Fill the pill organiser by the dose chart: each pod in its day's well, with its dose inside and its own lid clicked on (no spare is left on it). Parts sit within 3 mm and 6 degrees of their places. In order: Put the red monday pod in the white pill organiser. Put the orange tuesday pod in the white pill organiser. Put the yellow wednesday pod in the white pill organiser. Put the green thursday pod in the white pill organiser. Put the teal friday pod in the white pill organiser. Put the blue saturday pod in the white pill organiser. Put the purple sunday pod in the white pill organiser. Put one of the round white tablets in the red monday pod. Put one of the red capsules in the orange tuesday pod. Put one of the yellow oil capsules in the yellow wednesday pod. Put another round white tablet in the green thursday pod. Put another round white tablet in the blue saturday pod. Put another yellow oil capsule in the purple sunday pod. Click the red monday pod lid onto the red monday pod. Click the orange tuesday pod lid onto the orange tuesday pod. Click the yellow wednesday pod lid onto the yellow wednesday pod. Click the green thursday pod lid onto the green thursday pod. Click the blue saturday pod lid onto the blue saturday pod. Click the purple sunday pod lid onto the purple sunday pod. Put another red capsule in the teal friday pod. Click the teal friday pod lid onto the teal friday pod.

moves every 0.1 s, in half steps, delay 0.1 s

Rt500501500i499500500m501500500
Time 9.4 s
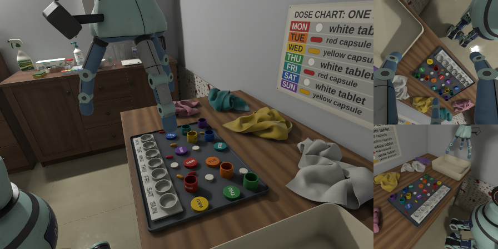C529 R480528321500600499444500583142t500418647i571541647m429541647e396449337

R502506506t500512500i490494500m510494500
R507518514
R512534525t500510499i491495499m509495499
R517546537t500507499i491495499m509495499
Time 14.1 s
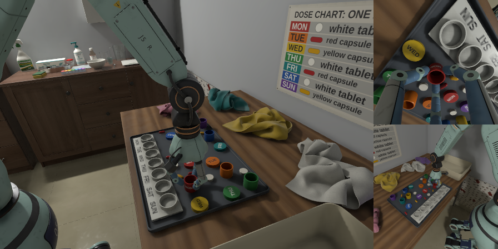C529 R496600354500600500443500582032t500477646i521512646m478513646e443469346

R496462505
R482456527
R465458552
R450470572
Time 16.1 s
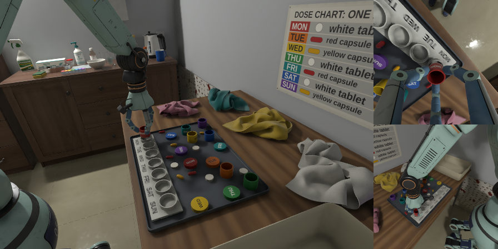C529 R455593416499600500444500583032t500477646i521512646m478513646e423465368

R503506501
R503514501
R503520501
R500520500
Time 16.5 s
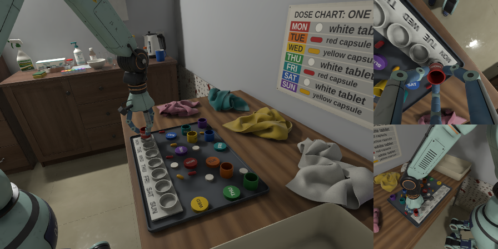C529 R455595416499600500444499583032t500477646i521512646m478513646e424466369

R500518500t500508497m513494494
R500514500
hold
hold
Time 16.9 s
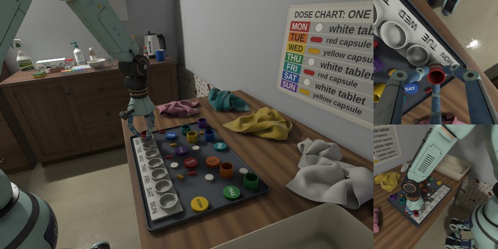C529 R455599416499600500444499583032t500477646i521512646m479513646e425468371

Rt500506498i490495496m509495496
R500500500t500502499i497498499m503498499
Rt500499500i501501500m499500500
R500496500t500497500i503502500m498502500
R500484500t500495500i504502500m496503500
R503470498t500493500i505503500m494503500
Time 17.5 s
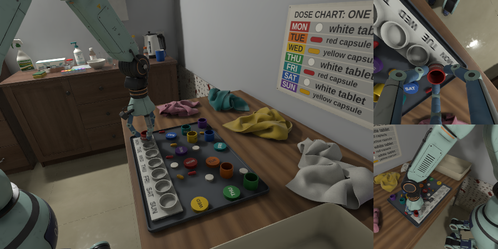C529 R455598416499600500444500583037t500474646i524513647m477514646e425468371

R520466484m496502500
R542468469
R565480454
R580490444
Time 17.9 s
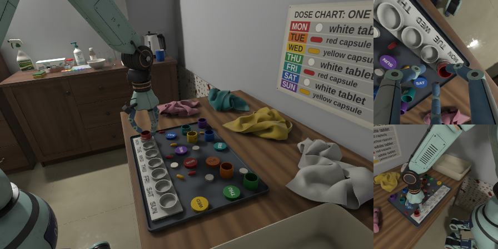C529 R461591412499600500444499583048t500468646i528516647m472516646e424465366

R587496439
R586498437
R586498437
R587500436
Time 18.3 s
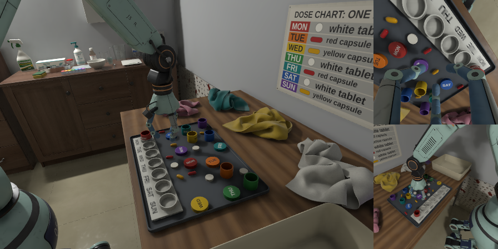C529 R480590398499600501444499583048t500468646i528516647m472516646e431466361

R589500435
R588500438
R587502439
R586502437498500497500
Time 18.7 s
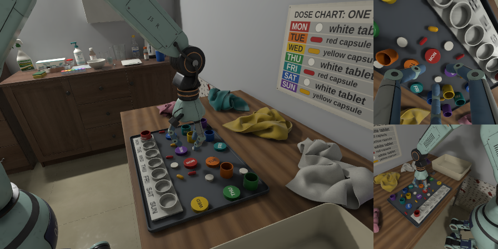C529 R502590382498600500443499582048t500468646i528516647m472516646e442471355

R586504437
R584506439
R569510451
R550512464
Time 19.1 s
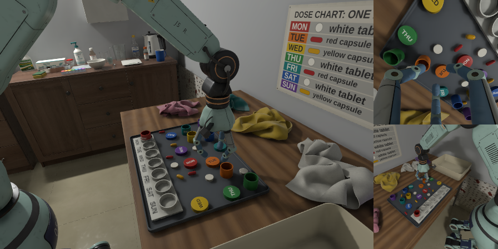C529 R517591370499600500444500583048t500468646i528516647m472516646e449476352

R527516482
R508518494
R500512500
hold
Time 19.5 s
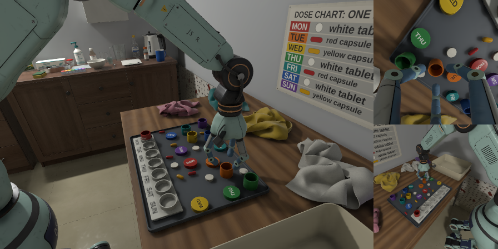C529 R522594366499600500444500583048t500468646i528516647m472516646e454480350

hold
hold
R500512500
R500524500
R500524500
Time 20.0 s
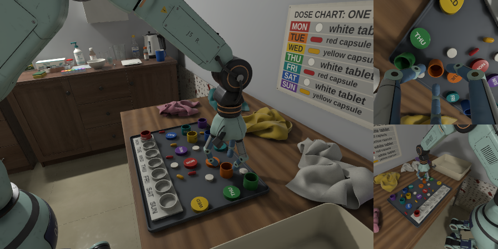C529 R522596366500600500444500583048t500468646i528516647m472516646e455481350

R500520500
R499516498
R500510500
R500504500
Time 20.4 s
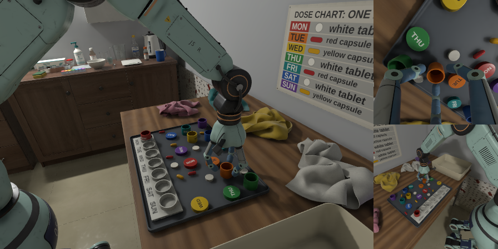C529 R522600366500600500444500583048t500468646i528516647m472516646e456483351

hold
hold
Rt500505500i495498500m504498500
hold
Rt500505500i495497500m504498500
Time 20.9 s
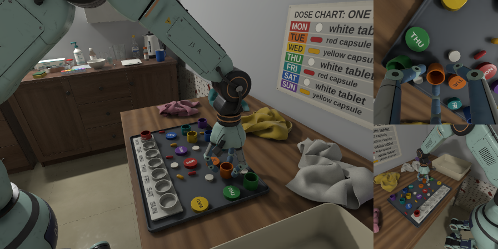C529 R522601366500600500444500583044t500471646i526515647m474516646e456483351

Rt500505500i496497500m504497500
Rt500505500i496497500
Rt500505500i495497500m504497500
Rt500502499i497498499m502498499
Rt500505497i492496496m507496497
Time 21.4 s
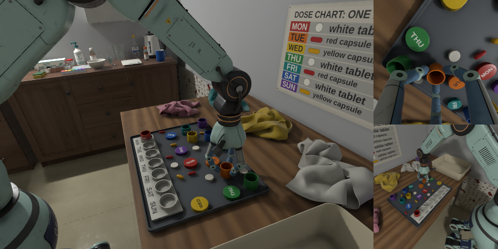C529 R522601366500600500444500583035t500476647i522513647m477513647e456483351

Rt500509496i488493494m512493495
Rt500510496i488493494m512493495
hold
hold
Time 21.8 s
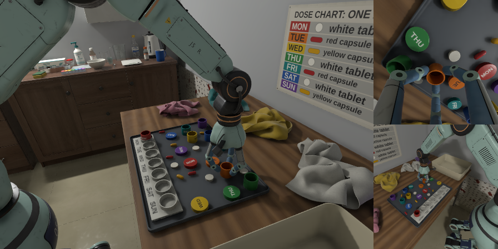C529 R522601366500600500444500583032t500476646i520512646m478513646e456483351

R500482500
R495464503
R474456515
R450462529
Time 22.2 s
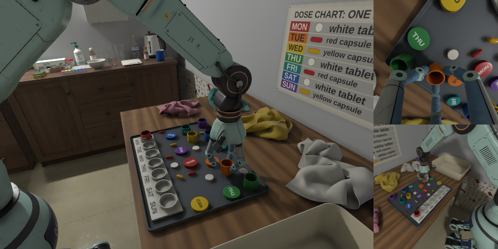C529 R522597366500600500444500583032t500476646i520512646m478513646e455481351

R427472542
R413486549
R408494553
R406496554
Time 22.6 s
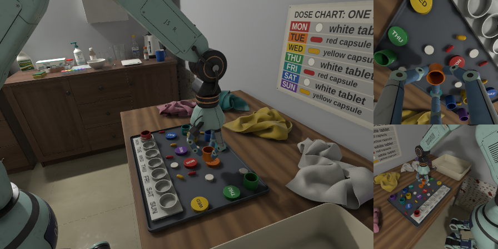C529 R507591375500600499444501583032t500476646i520512646m478513646e444472353

R409498554
R409498554i490494496
R408500553
R404500555i491494496m511491494
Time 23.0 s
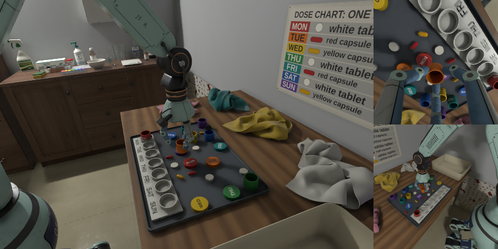C529 R487590387501600499444501583032t500476646i520511646m478514646e434466357

R406500554
R411502550
R425508543
R445512532
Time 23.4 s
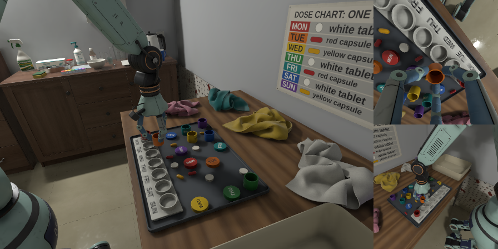C529 R467591399501600499444501583032t500476646i520511646m479514646e425462360

R471516517
R492516506m510490495
R500512500
R502504499501500502500
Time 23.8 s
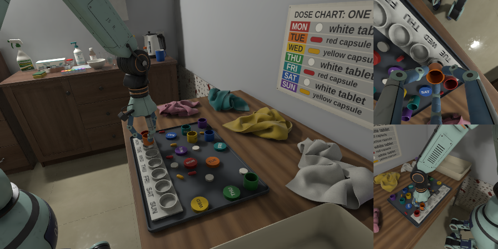C529 R459594404500600499444501583032t500476646i520511646m479514646e424463363

hold
R500500500
hold
R498506501
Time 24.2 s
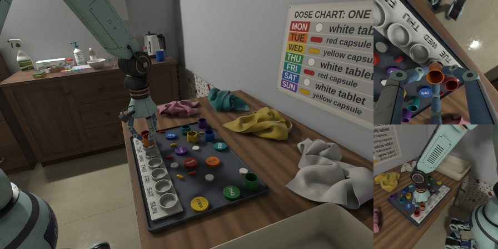C529 R459594404500600500443500583032t500476646i520511646m478513646e424463363

R498510501
R500514500
R500516500i491495496m510489495
R500514500
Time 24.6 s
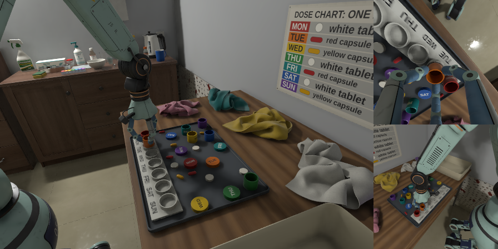C529 R459596404500600500444500583032t500476646i520511646m478513646e425464364

R500512500
hold
hold
Rt500508497i494496498m508492496
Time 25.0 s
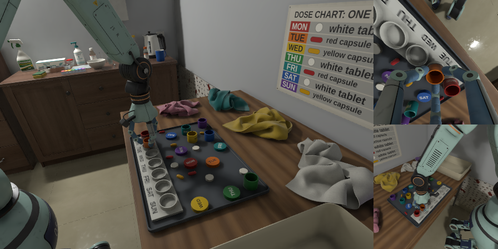C529 R459598404500600500444500583032t500476646i519511646m478512646e426465365

R500502500t500503499i498499499m503497499
R500500500t500499500i501501500m499500500
R500498500t500497500i503502500m497501500
R500486500t500495500i504502500m496502500
R504472502t500494500i506503500m495503500
R523468506i505503501m497502500
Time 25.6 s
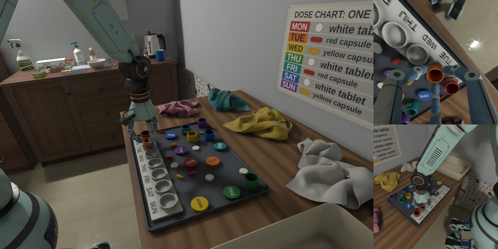C529 R459596404500600500444500583040t500471646i523514646m474514646e425464364

R548476514i504502501m499501500
R568486519
R581494523
R586498524
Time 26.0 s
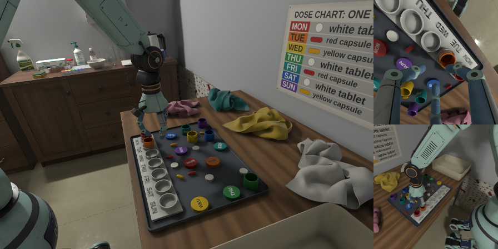C529 R470591407499600500444500583048t500468646i527516647m472516646e427465364

R586500524
R584502525
R583504523
R570506518
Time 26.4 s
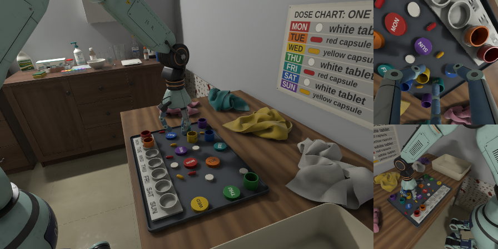C529 R489592412499600500444500583048t500468646i527516647m472516646e437473368

R552510513
R527514508
R509518503
R500512500
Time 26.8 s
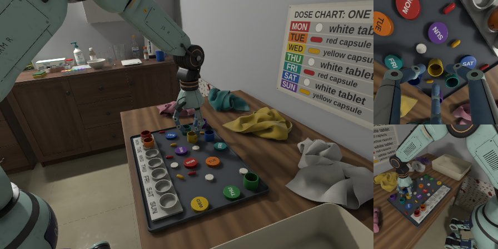C529 R498594414499600500444500583048t500468646i527516647m472516646e443480371

hold
hold
hold
R500512500
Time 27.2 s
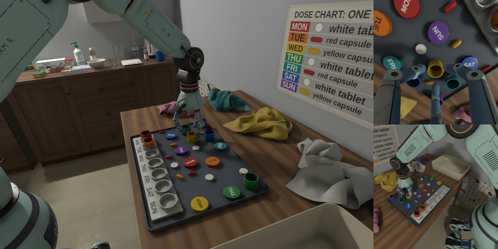C529 R498595414500600500444500583048t500468646i527516647m472516646e443481371

R500522500
R500524500
R500520500
R500514500
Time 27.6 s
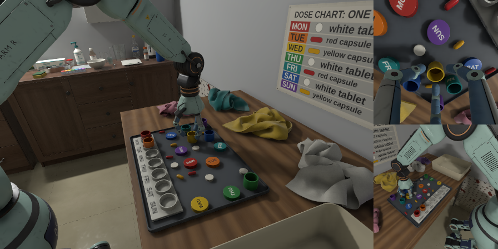C529 R498599414499600500444500583048t500468646i527516647m472516646e445482372

R500508500
R500504500
hold
hold
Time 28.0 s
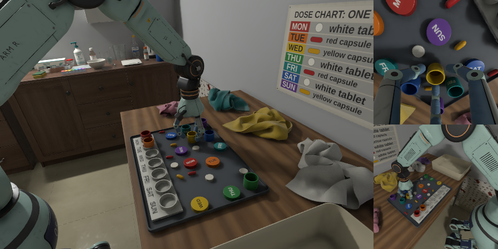C529 R498601414500600500444500583048t500468646i527516647m472516646e445484372

Rt500505500i496497500m504498500
hold
Rt500505500i496497500m504498500
Rt500505500i495497500m504498500
Rt500505500i495498500m504498500
